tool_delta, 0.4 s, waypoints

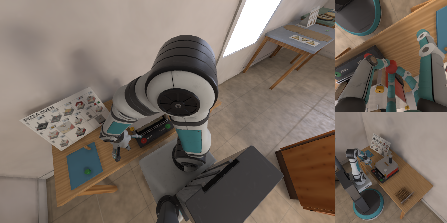R -258 677 226, -9 99 14, -66 -17 74, 23, tips 0 -18 145, 90 -29 145, 12 16 145, -11 16 145, -90 -29 145. Base. Camera 844, 0 83 56, 100 0 0

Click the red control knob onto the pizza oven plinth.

R500499499500500500485t500524484i500500500m485482486r513482487l501500501 B470413499
